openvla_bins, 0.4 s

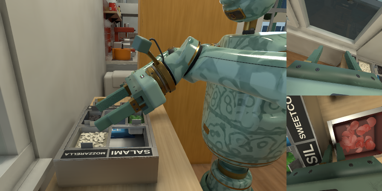R -68 82 1092, -19 92 33, -8 -35 93, 15. L -82 36 355, -86 52 -1, -22 -35 91, 72. Base. Camera 541, 2 -94 -34

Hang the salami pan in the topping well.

128 132 130 128 128 128 35 128 128 128 128 128 128 166 128 128 128
